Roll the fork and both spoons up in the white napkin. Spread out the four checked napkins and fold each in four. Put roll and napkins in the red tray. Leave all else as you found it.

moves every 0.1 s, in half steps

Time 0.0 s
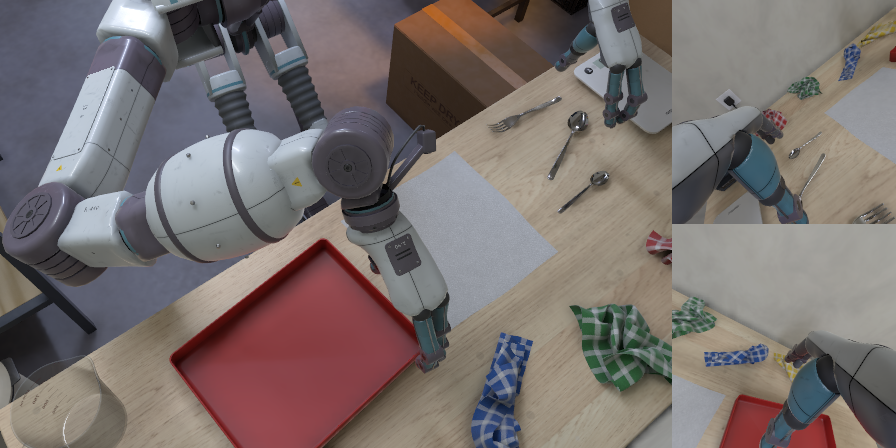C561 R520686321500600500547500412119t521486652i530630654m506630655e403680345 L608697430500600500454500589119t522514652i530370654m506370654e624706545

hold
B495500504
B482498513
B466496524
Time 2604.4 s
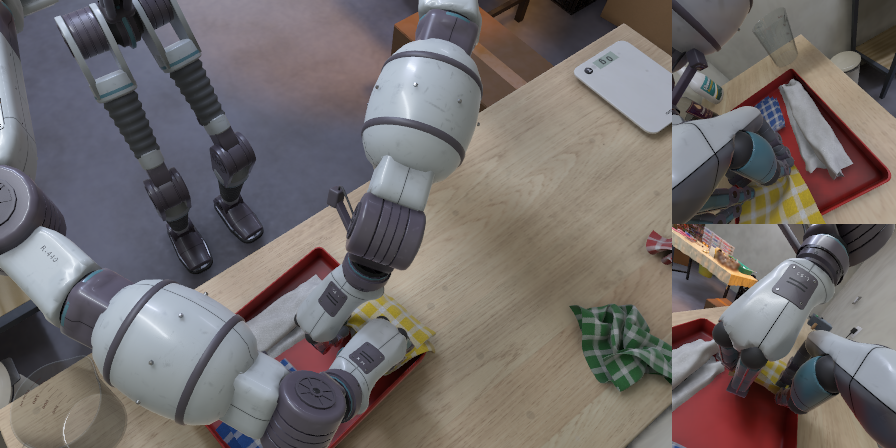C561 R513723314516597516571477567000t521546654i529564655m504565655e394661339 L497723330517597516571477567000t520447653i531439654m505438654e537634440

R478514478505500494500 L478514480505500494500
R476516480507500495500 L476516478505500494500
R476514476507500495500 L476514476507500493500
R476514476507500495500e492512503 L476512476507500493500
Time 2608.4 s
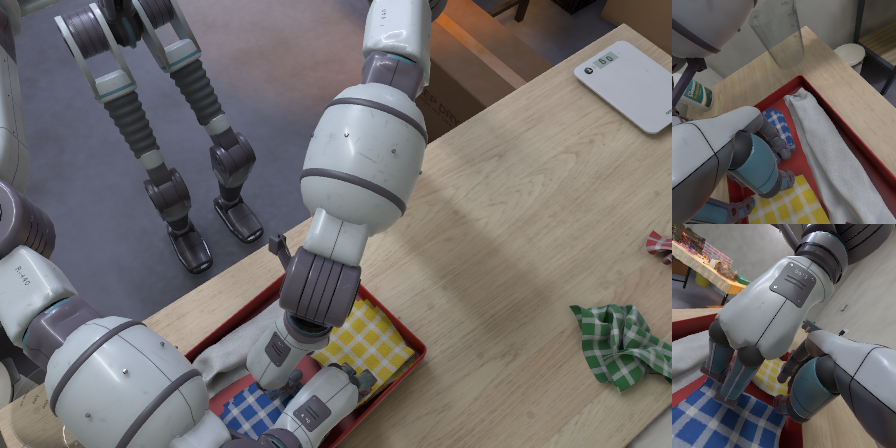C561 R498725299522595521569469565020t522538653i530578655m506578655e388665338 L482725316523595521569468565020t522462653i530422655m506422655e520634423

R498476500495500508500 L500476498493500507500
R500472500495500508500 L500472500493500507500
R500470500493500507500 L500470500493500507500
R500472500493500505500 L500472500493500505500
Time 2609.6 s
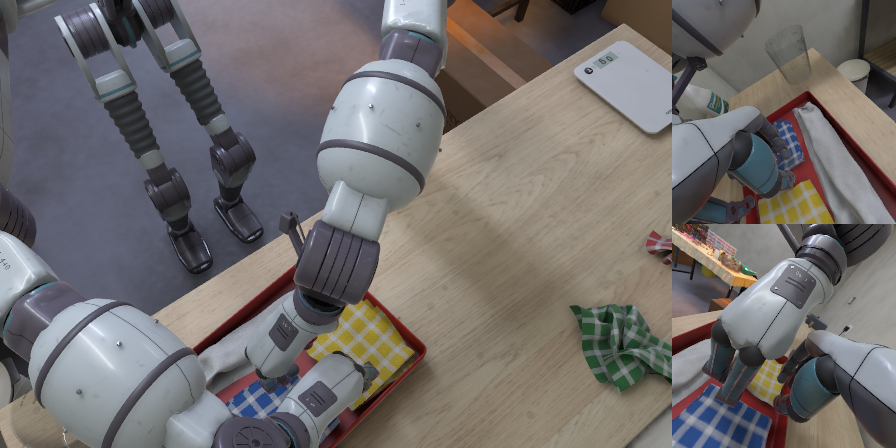C561 R498715299515598515571479567020t522538653i530578655m506578655e387656336 L481716315515598514571479567020t522462653i530422655m506422655e526633428

R498484500498504502500t500498501i500502500m500502500 L515484513498498502500t500504500i500496500m500496500e518484522
R498468498496510504500 L531468529493496505500t500507500i500493500m500493500e540478544
R496450498493516505500 L548450545491494507500t500509500i500492500m500492500e556472566
R498444502495518506500 L557446556491494509500t500506500e561480574
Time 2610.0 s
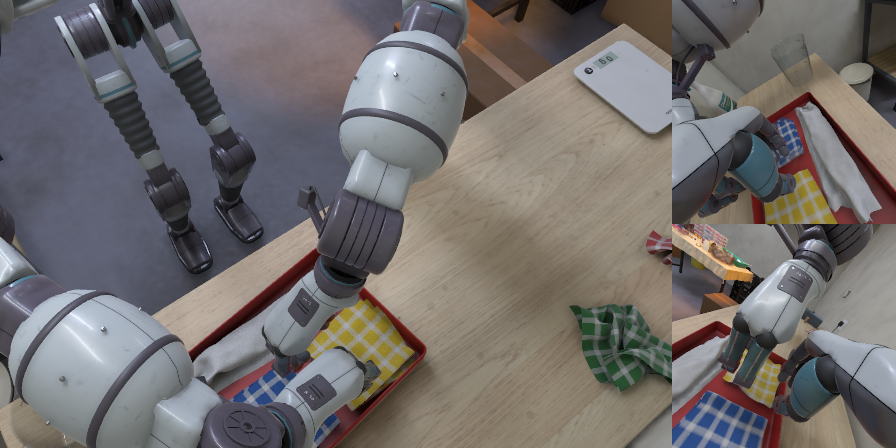C561 R497708298513599510577484562024t521536654i530580655m506580655e382652335 L488708322512599510570484570035t522470653i530414655m506414655e533629436

R496444500496520504500 L565452556493492509500e561486582
R498450498498522504500 L565464552493492509500e555492579
R498458498502522504500 L564478546495492506500e545496573
R500470502506522505500 L562494542498492504500e538506564
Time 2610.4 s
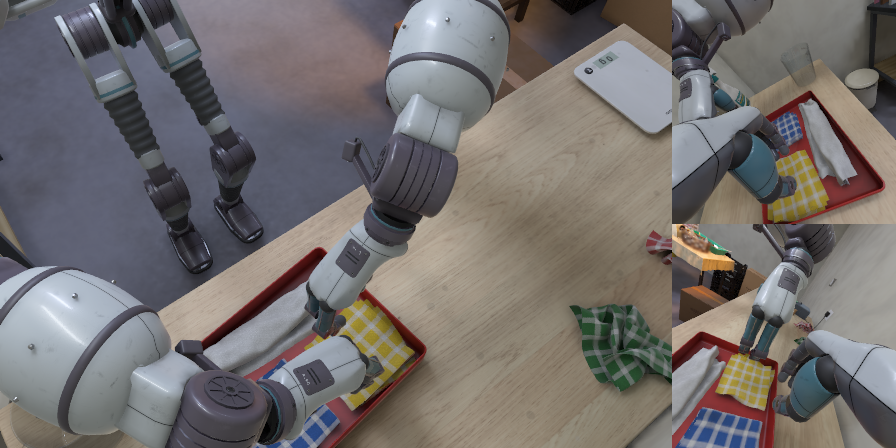C561 R496698298511599508586487549024t521536654i530580655m506580655e375645333 L501702332506600506566491575038t521471653i530413655m506413655e544626452

R502470504508520505500 L565498534496492502500e531502555
R501476510511520507500 L569502531496492502500e527506551
R503474514515522507500 L576500527496492502500e524508544
R502474516519522508500 L580500524498492502500e522512546
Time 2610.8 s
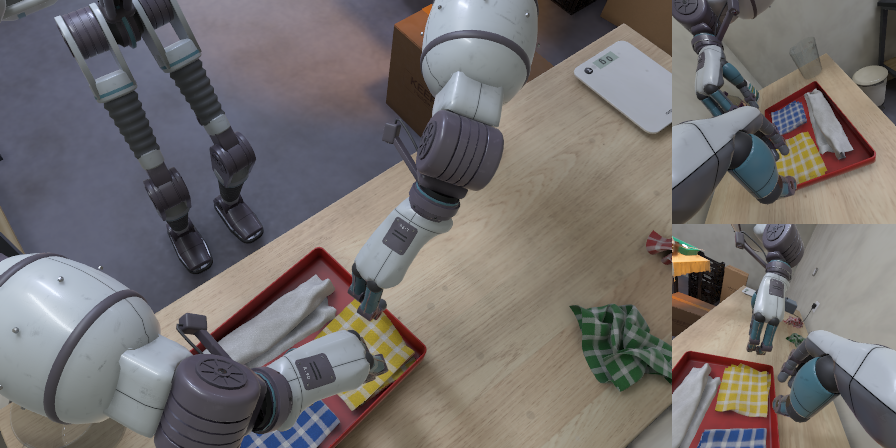C561 R497693301507598516593488534024t521536654i530580655m506580655e372640333 L517702338505600503562495579038t521471653i530413655m506413655e551627464

R502480520521522510500 L581502520498492500500e518514540
R504480520523522510500 L581500516496492500500e515508534
R504482524523522510500 L583498512496490500500
R506482527525522510500 L583498510496490500500
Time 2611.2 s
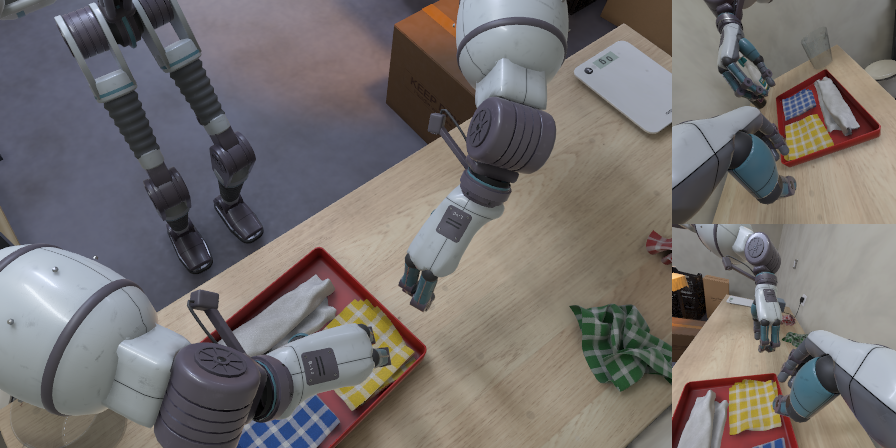C561 R497688306504595531598491516024t521536654i530580655m506580655e371637333 L534701341504600500556497583038t521471653i530413655m506413655e554630471

R503486528525522510500 L581504510496492498500
R506486527525522510500 L580502508496492498500e508510521
R506486527525522508500e488488499 L576500505496492498500e505506515
R505488529523522508500 L574498505498492498500e503506508
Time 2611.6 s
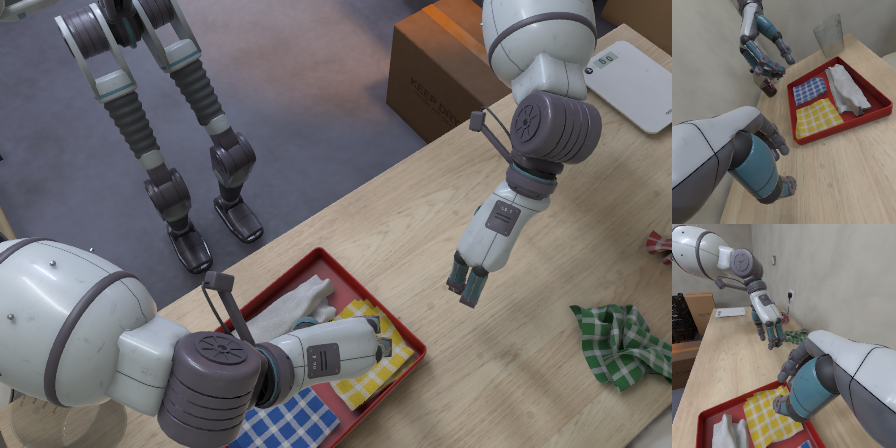C561 R498686312503589546600496501024t521536654i530580655m506580655e370636333 L548702342505600498552499585038t521471653i530413655m506413655e556633475

R506484527520522506500 L568496502496492498500e502500504
R503494528520520506500 L562502502498492498500e500504502
R506492525518522502500 L558502501498492498500
R506496525516522502500 L554506501498494498500
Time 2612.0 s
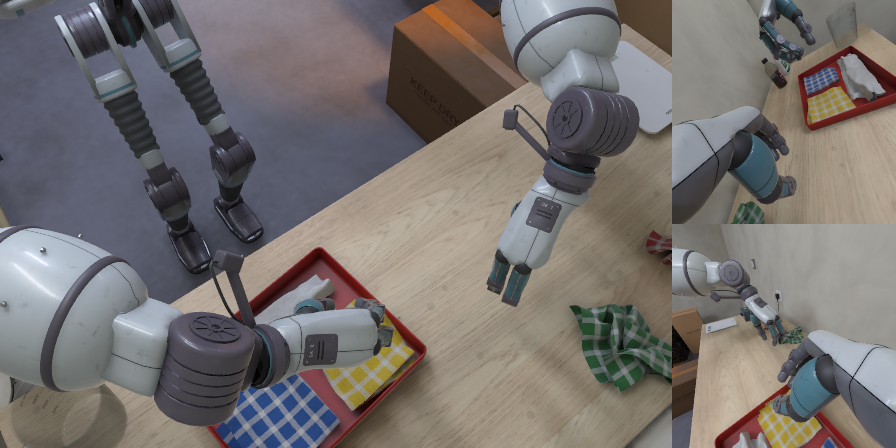C561 R500683319510581558598501482024t521536654i530580655m506580655e366633333 L564702343506600497547500588038t521471653i530413655m506413655e556634476

R508492527514524499500 L552508499498494496500
R507492529515526495500 L550510499498494496500
R507494529517528494500 L550516499498494496500
R509496531519528492500 L552520499498492496500
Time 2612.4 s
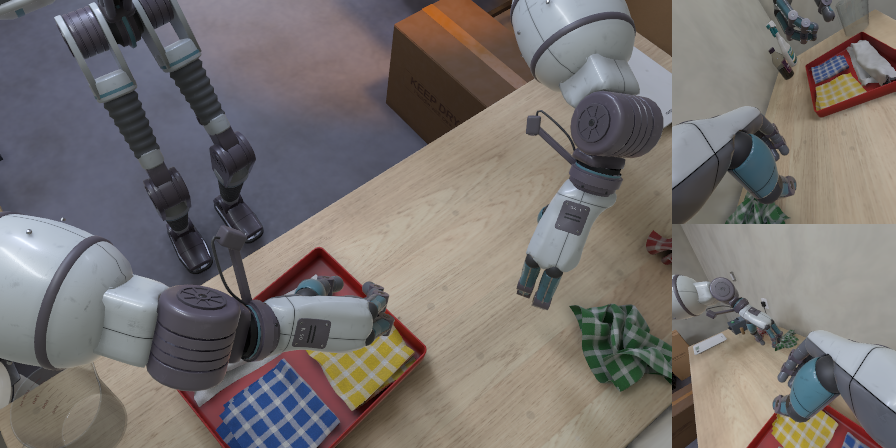C561 R502681325523574563593501464024t521536654i530580655m506580655e358633332 L575704342508600496543500590038t521471653i530413655m506413655e556637474

R511496531517530490500 L553524497498492496500e497510490
R511498533517530488500e462492500 L551526497498494496500e495508487
R511496533517530488500 L549528497498494496500
R513494533517530488500 L545528494498494496500
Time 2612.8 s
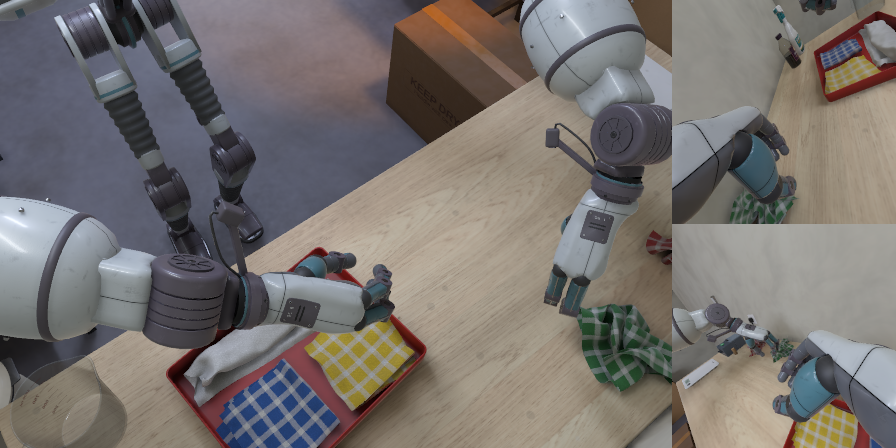C561 R506680332543563565583499445024t521536654i530580655m506580655e351631333 L585710341511599495538500592038t521471653i530413655m506413655e555640471

R513498533517530488500 L543530494498494496500
R513500533517528486500 L541528494498494496500
R511500531515526487500 L539530496498496496500
R511500529513524489500 L533528495498496496500
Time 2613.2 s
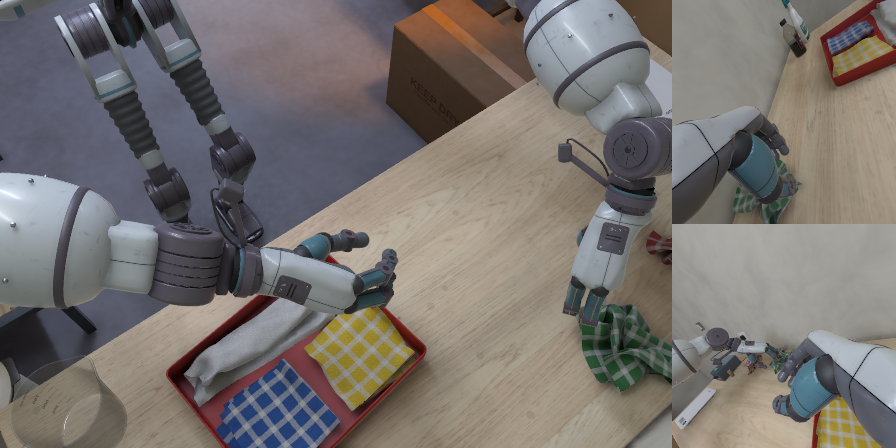C561 R509679338559552562572499431024t521536654i530580655m506580655e348625334 L593715340513599495535500593038t521471653i530413655m506413655e553645467

R510498527511522489500 L528524497
R508500523511520491500 L524522496500496496500
R506500517509516493500 L518518496
R507502513505512494500 L513514495
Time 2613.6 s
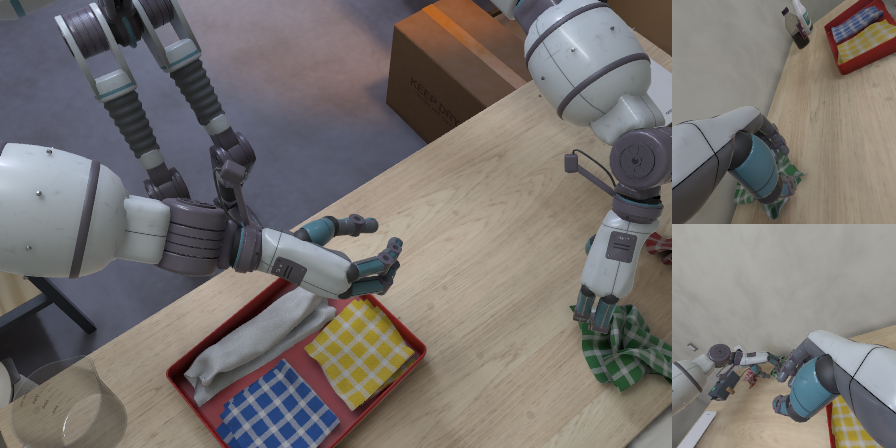C561 R512678342572542555561500420024t521536654i530580655m506580655e352613336 L598720339514599495533500594038t521471653i530413655m506413655e551648463

R503504506502508498500
L502502498
hold
hold
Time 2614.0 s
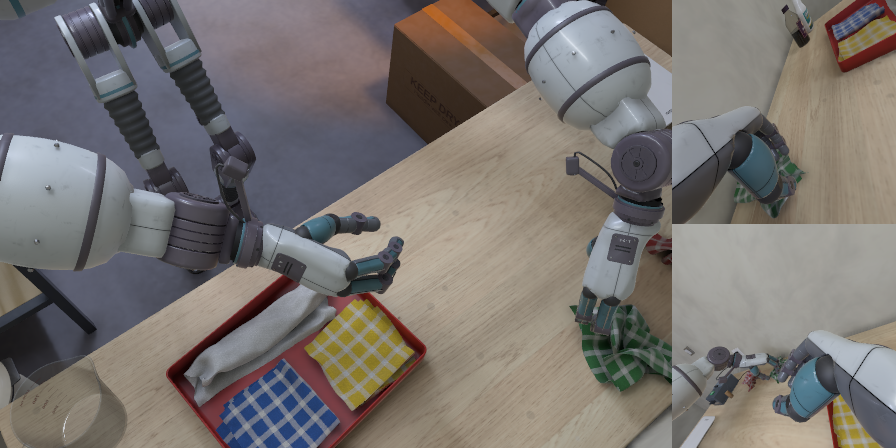C561 R512679343574541554559500419024t521536654i530580655m506580655e355609337 L599721339515599495533500594038t521471653i530413655m506413655e551649462

hold
hold
L502514500
L502526498
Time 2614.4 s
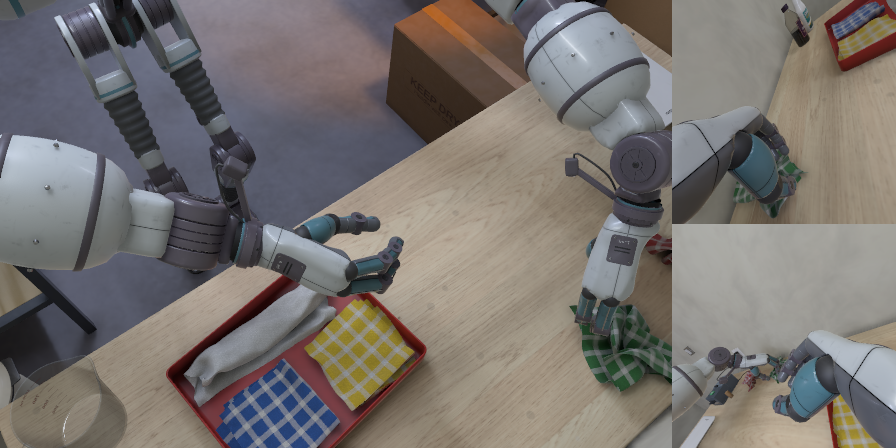C561 R512678343574541554559500419024t521536654i530580655m506580655e355609337 L599723339515599495533500594038t521471653i530413655m506413655e551650462

L502538498
L502540496e495516491
L502538498e495514491
L502528500e495514493
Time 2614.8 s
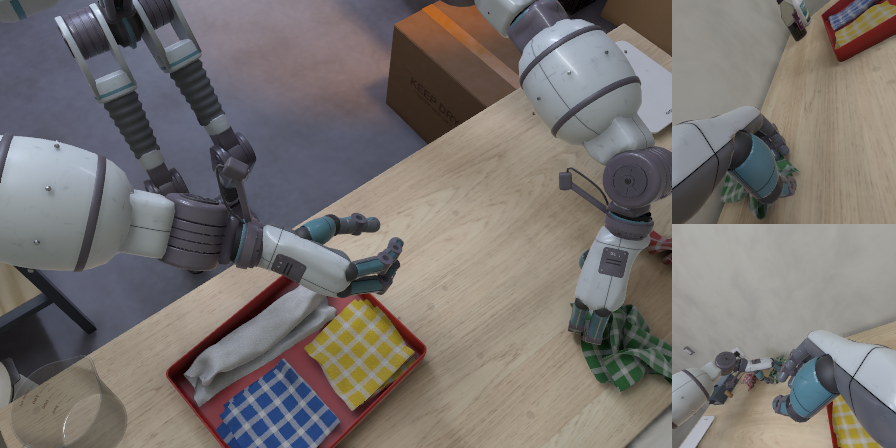C561 R512679343574541554559501419024t521536654i530580655m506580655e355609337 L599730338515599495533500594038t521471653i530413655m506413655e550654460

L502514500
hold
hold
L500500500
Lt500498500i500503500m500502500
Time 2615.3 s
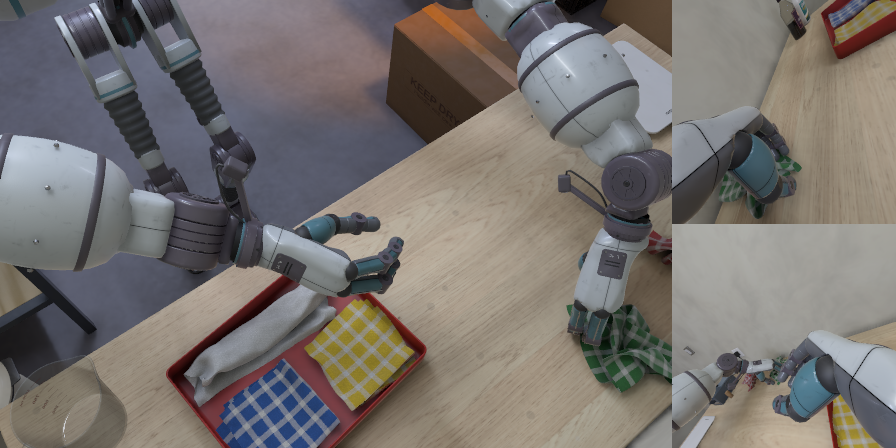C561 R512679343574541554559500419024t521536654i530580655m506580655e355609337 L600732338515599495533500594038t521471653i530413655m506413655e549655460

Lt500495500i500506500m500505500
Li500506500m500505500
Lt500496500i500506500m500505500
Lt500497500i500506500m500505500
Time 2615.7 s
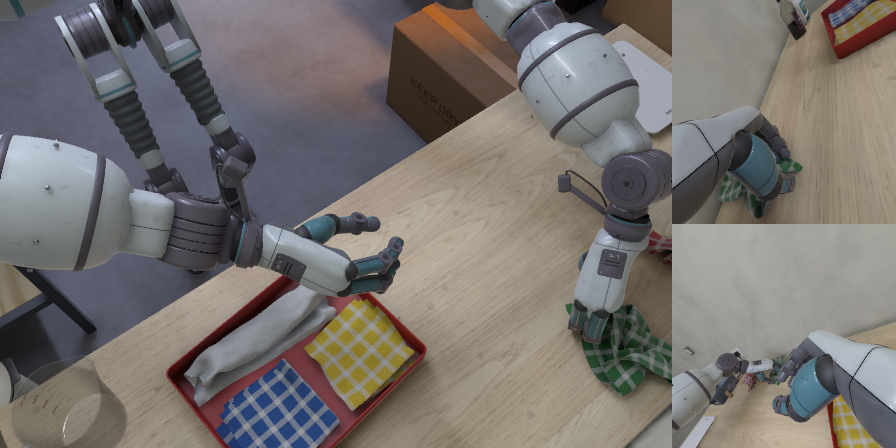C561 R512679343574541554559500419024t521536654i530580655m506580655e355609337 L600732338515599495533500594026t522466653i530421655m506419655e549655460

Lt500497501i500506500m500505500
Lt500497501i500506500m500505500
Lt500496500i500506500m500505500
Lt500494500i500507500m500505500
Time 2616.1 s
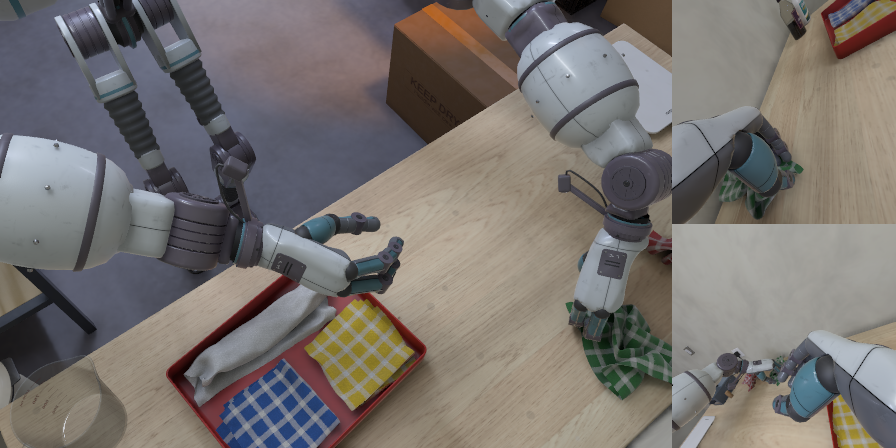C561 R512679343574541554559500419024t521536654i530580655m506580655e355609337 L600732338515599495533500594016t522463654i530427655m506425655e549655460

Lt500494500i500507500m500505500
Lt500494500i500507500m500505500
Lt499494500i500507499m500505500
Lt499494500i500506499m500506500
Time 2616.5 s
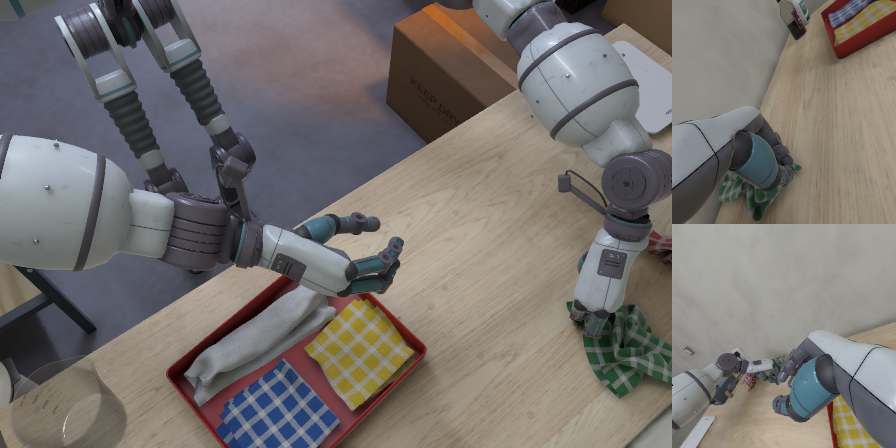C561 R512679343574541554559500419024t521536654i530580655m506580655e355609337 L600732338515599495533500594001t521455654i530436655m506432655e549655460

Lt500494500i500504499m500506500
Lt500492499m500506499
Lt500491499m500505499
Lt501488496i500508497m500503498
